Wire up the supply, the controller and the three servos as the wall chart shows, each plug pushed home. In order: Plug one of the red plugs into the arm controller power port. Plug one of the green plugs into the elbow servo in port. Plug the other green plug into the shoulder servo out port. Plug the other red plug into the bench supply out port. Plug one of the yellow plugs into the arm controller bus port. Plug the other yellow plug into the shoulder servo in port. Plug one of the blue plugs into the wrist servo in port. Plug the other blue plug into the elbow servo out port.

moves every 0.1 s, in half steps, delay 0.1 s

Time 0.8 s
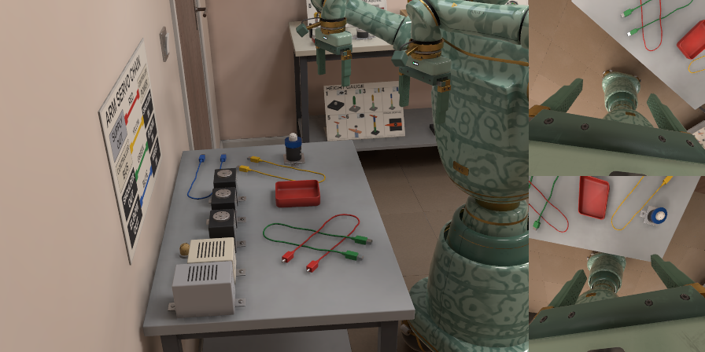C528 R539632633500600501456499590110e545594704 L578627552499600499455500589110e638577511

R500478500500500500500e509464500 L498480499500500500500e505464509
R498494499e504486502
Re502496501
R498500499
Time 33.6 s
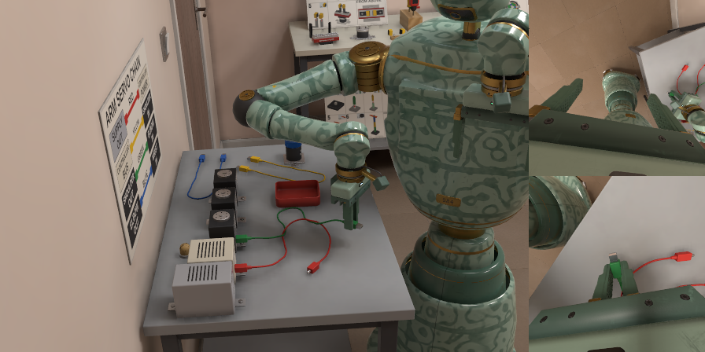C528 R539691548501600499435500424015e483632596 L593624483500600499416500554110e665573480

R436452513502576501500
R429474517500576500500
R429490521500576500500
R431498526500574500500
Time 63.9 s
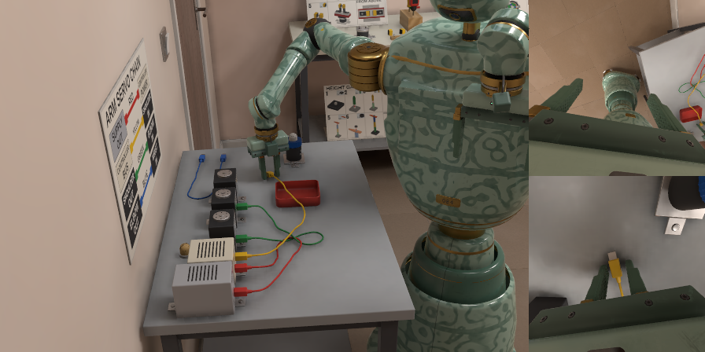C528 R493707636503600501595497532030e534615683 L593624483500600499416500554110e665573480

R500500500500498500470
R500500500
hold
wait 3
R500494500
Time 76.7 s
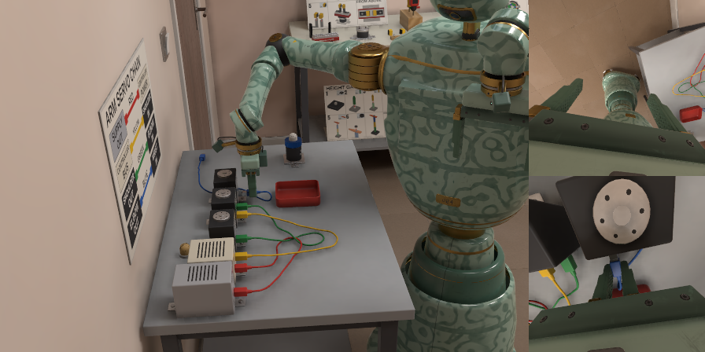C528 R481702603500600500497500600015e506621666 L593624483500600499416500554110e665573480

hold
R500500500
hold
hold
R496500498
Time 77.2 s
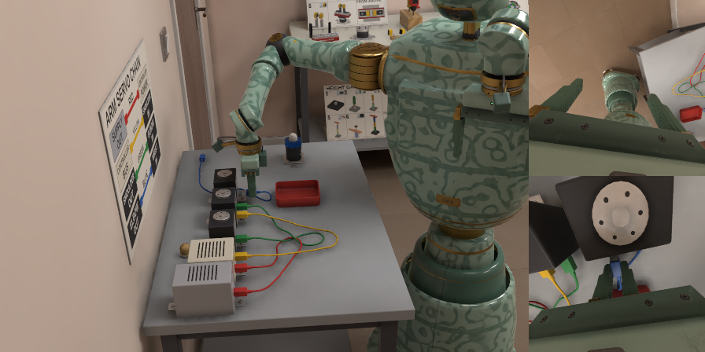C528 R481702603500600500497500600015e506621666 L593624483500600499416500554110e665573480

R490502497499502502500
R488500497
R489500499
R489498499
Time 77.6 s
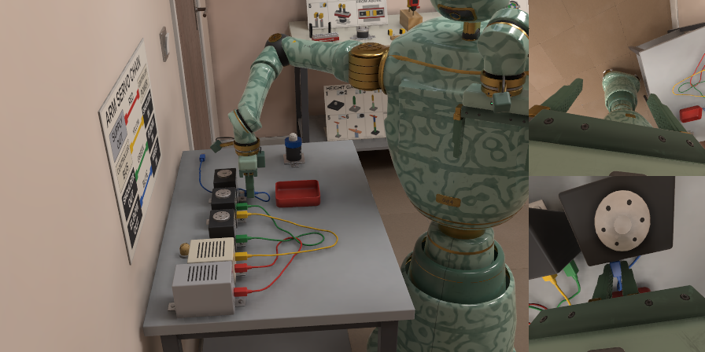C528 R480702603500600500498500600015e505621666 L593624483500600499416500554110e665573480

R488500501
R488500501
R488500501
R487500500500500500500
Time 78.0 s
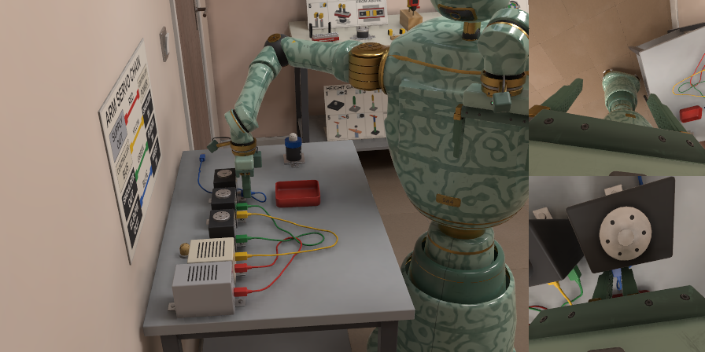C528 R477702603500600500498500600015e504621665 L593624483500600499416500554110e665573480

R484500501
R484500501
R482500500
R478500500
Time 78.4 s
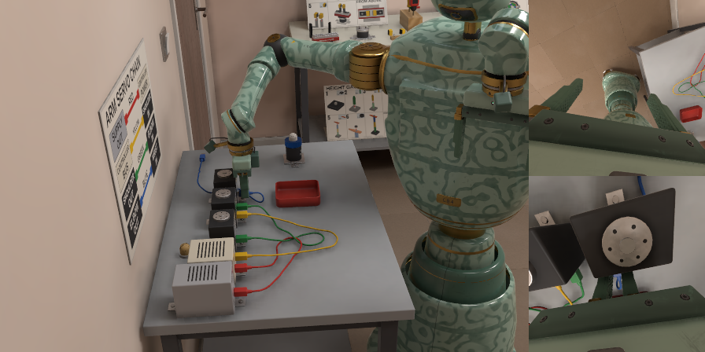C528 R476702603501600500498500600015e503621664 L593624483500600499416500554110e665573480

R476500499
R476500499
R471502499
R497502501499500502500
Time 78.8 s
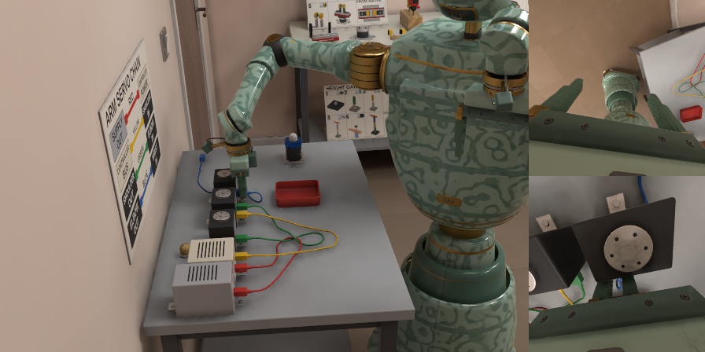C528 R475702603502600500498500600015e503621663 L593624483500600499416500554110e665573480

R497502501500500504500
hold
hold
hold
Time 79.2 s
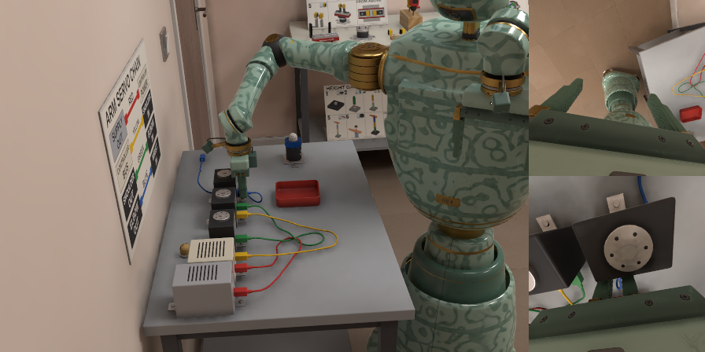C528 R475702603501600500497500600015e503620664 L593624483500600499416500554110e665573480

hold
R496500500498500504500
R498500499
hold
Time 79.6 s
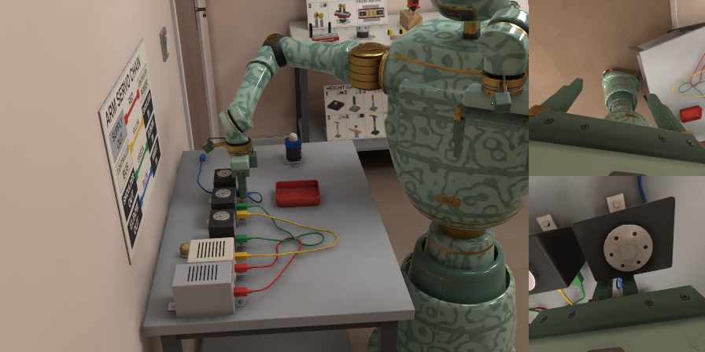C528 R475702603501600500497500600015e503620664 L593624483500600499416500554110e665573480

hold
R498500499500500500515
hold
hold
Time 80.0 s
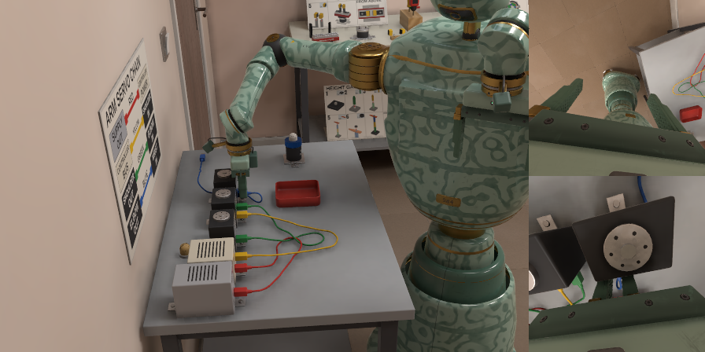C528 R475702603501600500498500600028e503620664 L593624483500600499416500554110e665573480

hold
R502498501
R507482504
R513456504
R509430513500508500500
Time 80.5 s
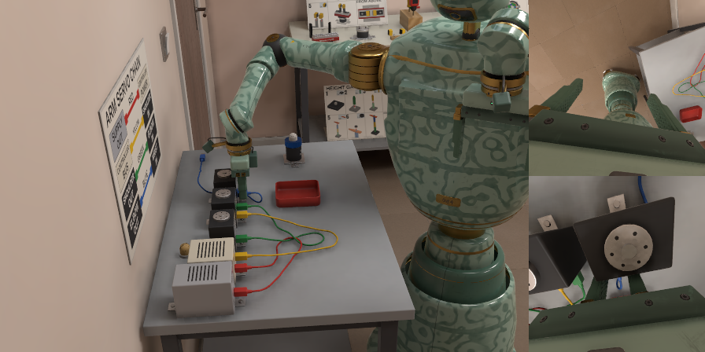C528 R475700603500600500498500600030e505620666 L592624483500600499416500554110e665573480

R499412524500520500500e532494529
R482418547500534500500e538494532
R466436570500546500500e540492531
R455460587501556498500e538488527
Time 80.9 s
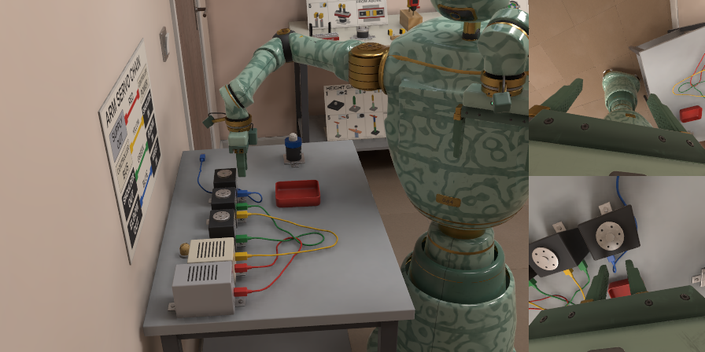C528 R475685608500600499511501599030e511619671 L593624483500600500416500554110e665573480

R451480594501560498500e533492523
R450492598501564498500e527494518
R450498598502566501500e519494511
R448500597502568501500e513492509
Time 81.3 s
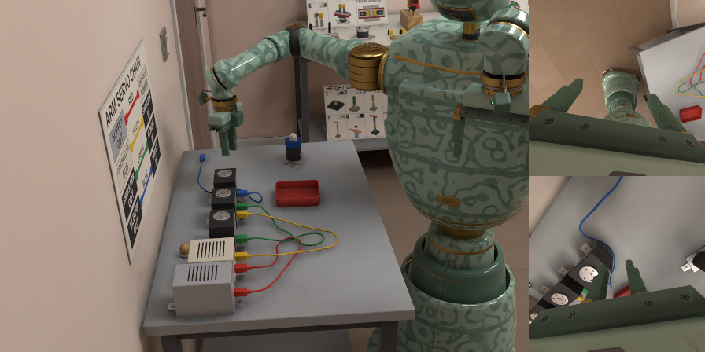C528 R465679626501600499550500586030e518617676 L593624483500600499416500554110e665573480

R448500597502570501500e505494503
R449502600502568501500e498496499
R448506597502566501500e494496495
R450518593502564501500e483502489
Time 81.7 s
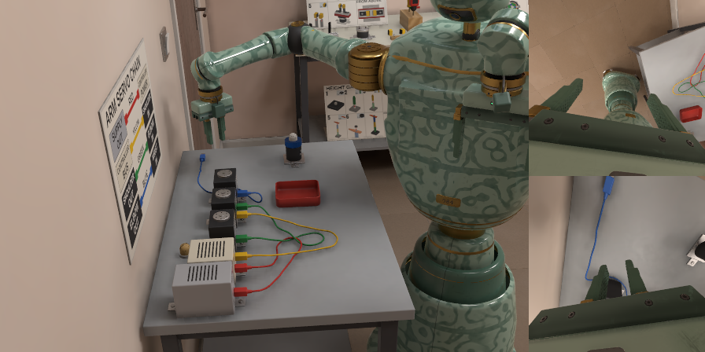C528 R452680649501600500588499547030e519615676 L593624483500600499416500554110e665573480

R451536590502560501500e475510483
R458556577502554501500e472518480
R466576564502548501500
R475576546501534503500
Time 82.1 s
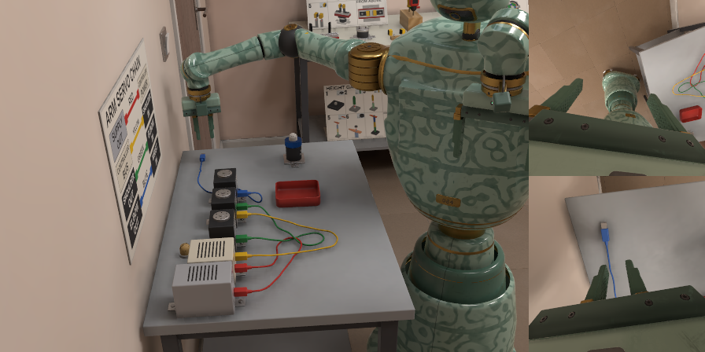C528 R443689666502600499600498506030e512619672 L593624483500600499416500554110e665573480

R482564531501520503500
R491538518
R496516507
R500502500502500501500
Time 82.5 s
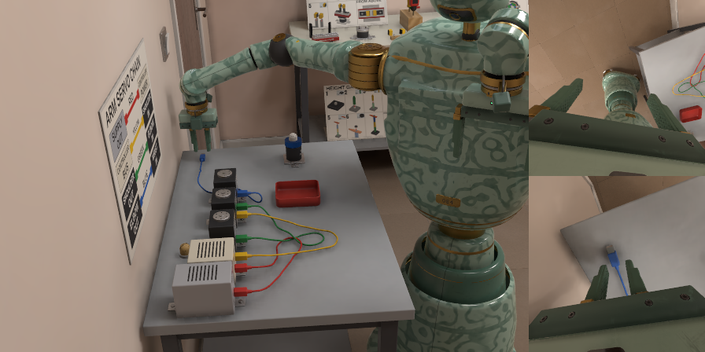C528 R440700672501600499600499493030e508622668 L593624483500600499416500554110e665573480

hold
hold
R497514501500494500500
R496530503499488502500
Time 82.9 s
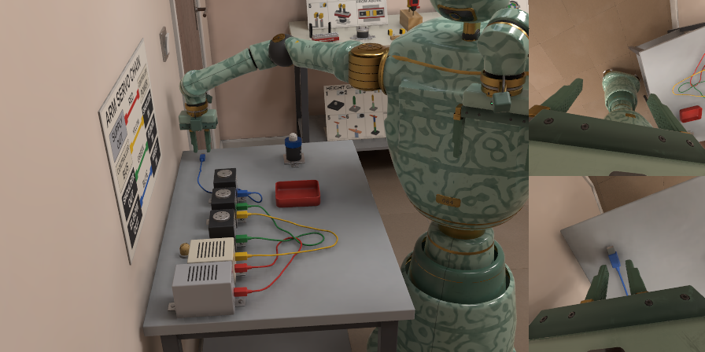C528 R440700672501600500600499493030e508622668 L593624483500600499416500554110e665573480

R496534503499488502500
R497528501
R500516500502498501500
hold
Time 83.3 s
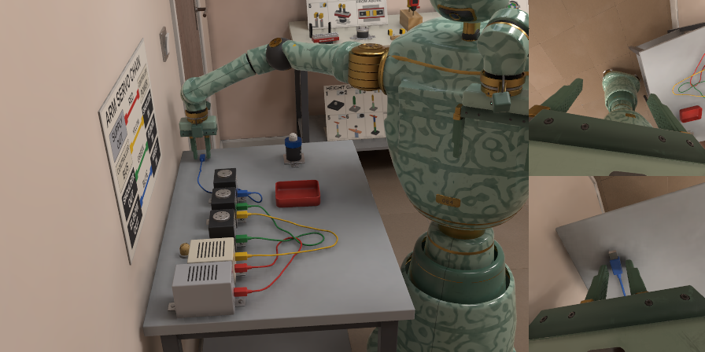C528 R439707672500600500600500500030e506624666 L593624483500600499416500554110e665573480

hold
hold
R500500500500500500470
hold
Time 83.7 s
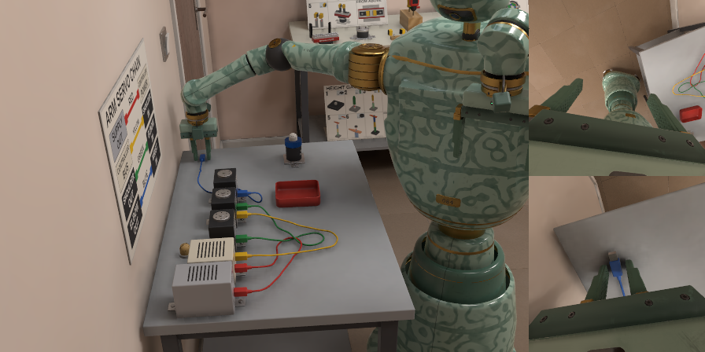C528 R439707672500600500600500500028e506624666 L593624483500600499416500554110e665573480

hold
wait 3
R500496500
R503474499498498499500
R506446496498496499500
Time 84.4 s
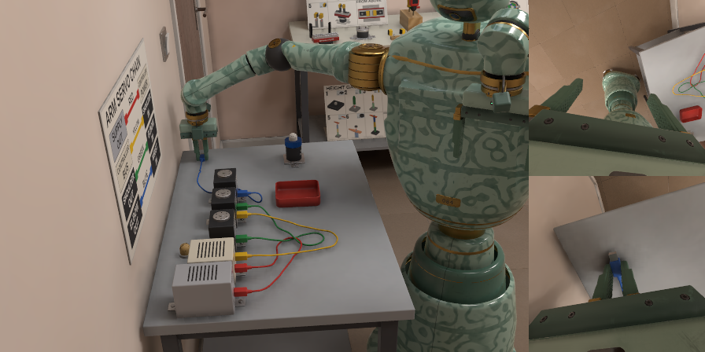C528 R439707672500600500600500500015e506623667 L593624483500600499416500554110e665573480

R517420488500490500500e535478533
R529406477500480500500e549472540
R544412464500474500500e554470540
R560428451501472498500e556470536
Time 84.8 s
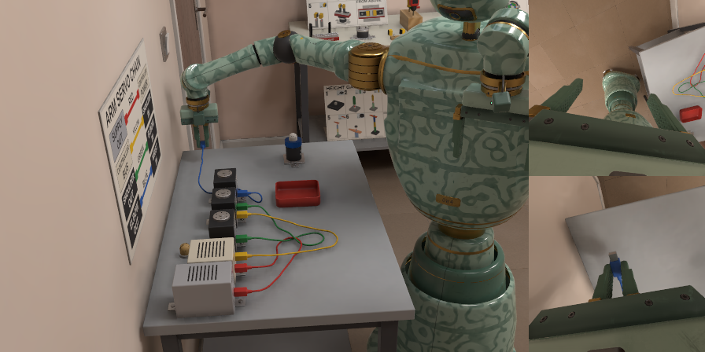C528 R442692670500600500600500508015e513619672 L593624483500600499416501554110e665573480

R572452440499470497500e557474533
R580474432499468497500e553482528
R584490428499466497500e547490523
R584496425499464497500e542494518
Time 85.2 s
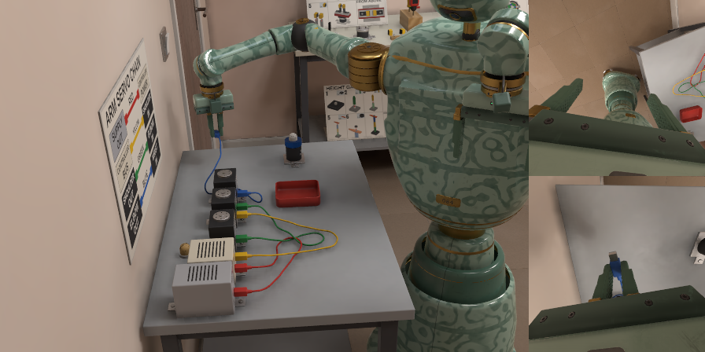C528 R458681656499600501595500533015e527614681 L593624483500600499416500554110e665573480

R584500423499462497500e535494515
R584500423499462497500e528496511
R578500418497460496500e512496503
R567500413497460496500e493498496
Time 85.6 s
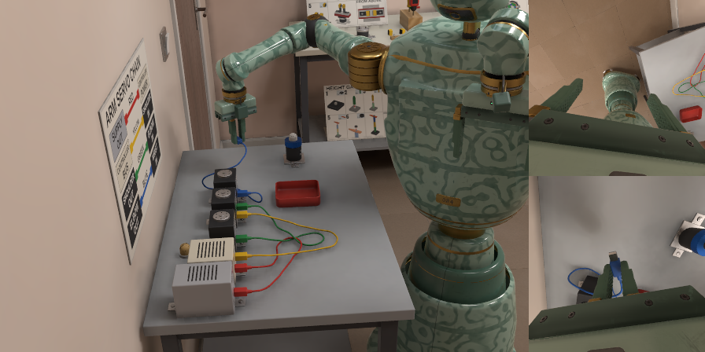C528 R475681640499600501582500557015e533613683 L593624483500600499416500554110e665573480

R553500401498460499500e469500487
R539500394498460499500e444502477
R525500390498460499500e423506462
R514500389498460499500e413510451
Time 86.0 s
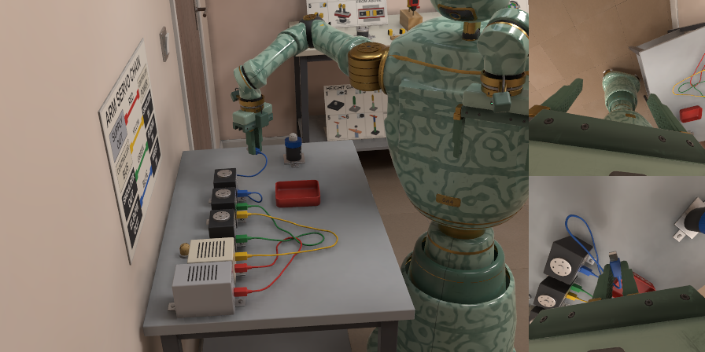C528 R485681620500600500562500578015e522613678 L593624483500600499416500554110e665572480

R507500390500460500500e407514436
R504500388500460500500e406514427
R504498388498462499500e411516418
R506500387498464499500e418520413
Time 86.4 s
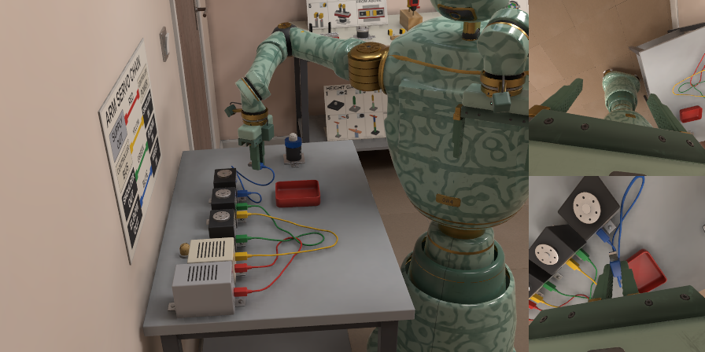C528 R487681596500600501538499593015e503616663 L593624483500600499416501554110e665573480

R505502389497466501500
R505510391500468500500
R504526397500470500500
R504546406497472501500
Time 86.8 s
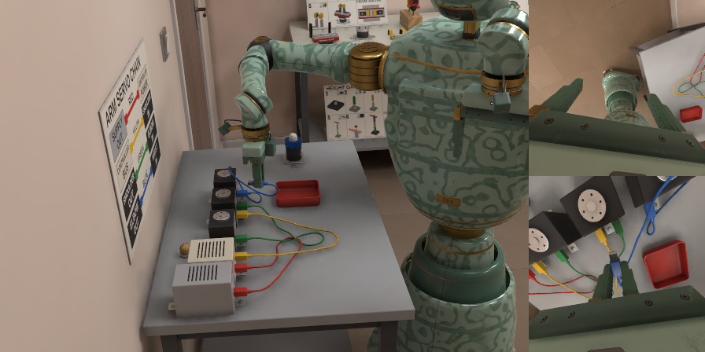C528 R488683573501600501514499599015e488620642 L593624483500600499416501554110e665573480

R498570428497476501500
R490582448497480501500
R476570472
R465544490
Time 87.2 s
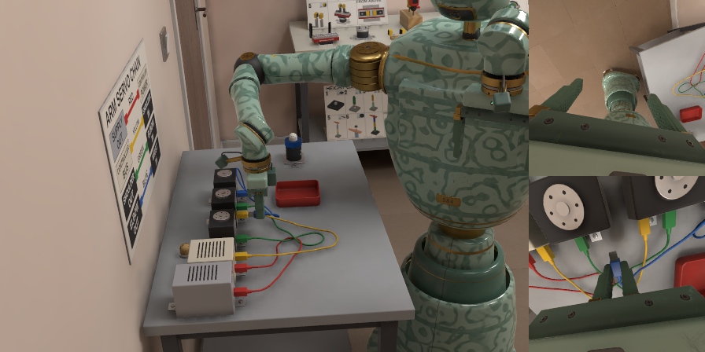C528 R487697559501600501498499600015e484625629 L593624483500600499416500554110e665573480

R474520498499500502500
R488506501
hold
hold
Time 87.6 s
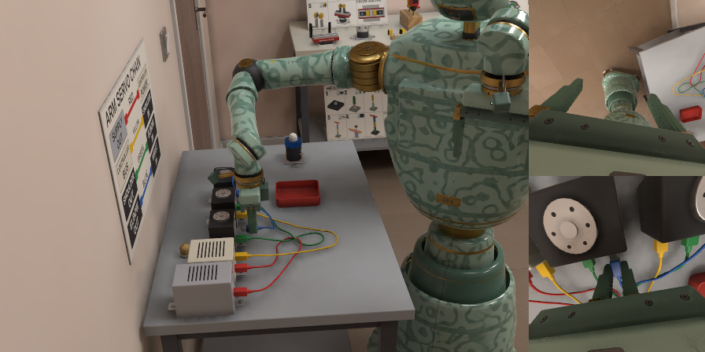C528 R483701558500600500497500600015e484626628 L593624483500600499416500554110e665573480

hold
hold
R499500502
R495502502499500502500
R490502502498500504500
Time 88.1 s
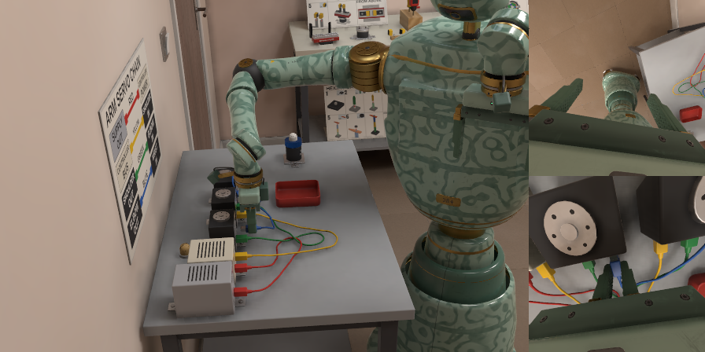C528 R482702558500600500497500600015e484626628 L593624483500600499416500554110e665573480

R488500501
R489498499
R489498499
R489500499
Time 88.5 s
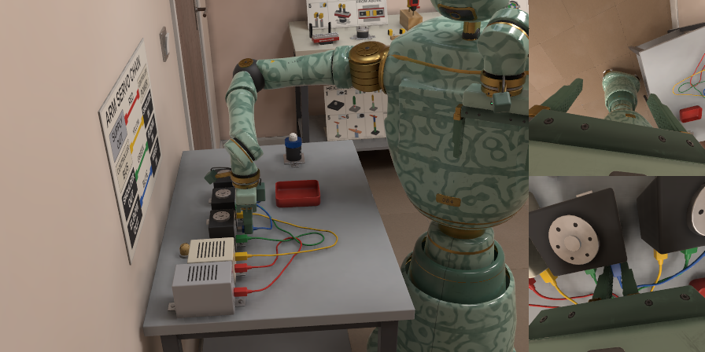C528 R479702558499600499497500600015e484626628 L593624483500600499416500554110e665573480

R488500501
R487498500
R484498501
R484500501
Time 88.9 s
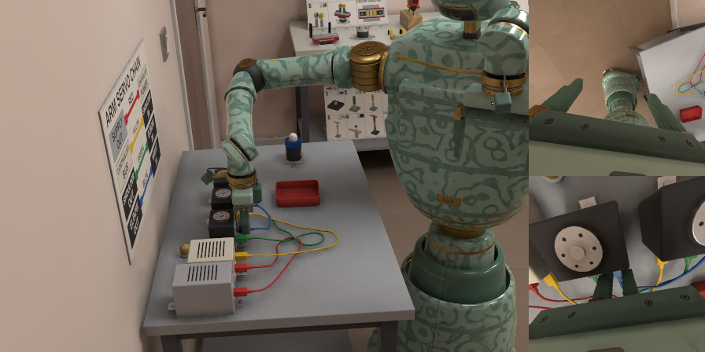C528 R478702558499600499497501600015e484626628 L593624483500600499416500554110e665573480

R482500500
R479500501
R477500502
R479500503
